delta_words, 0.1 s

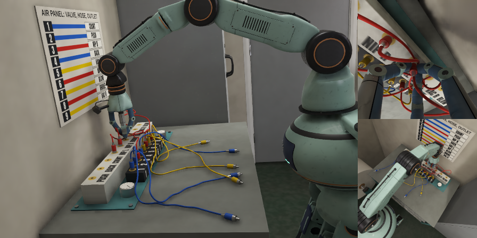R -234 331 1114, 0 99 10, -21 -10 97, 6, tips 0 -20 146, 5 3 145, -6 4 145. Base. Camera 1271, -3 26 96, 99 11 0

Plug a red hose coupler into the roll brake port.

R down 1 tipaway 0 close 4t500513494i485491490m514492490
